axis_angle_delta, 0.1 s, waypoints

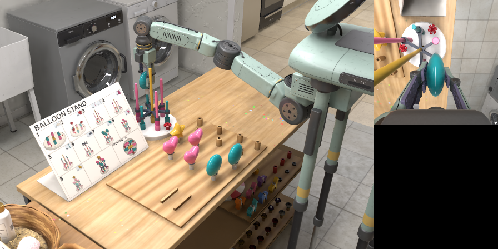R 886 120 208, 0 0 -100, 100 0 0, 34. Base. Camera -307 1350 1068, 52 -66 -54, -79 -62 -1

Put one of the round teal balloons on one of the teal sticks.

position: 0.0 0.0 -0.9; gripper: 0.0
base: 0.0 0.0 0.0
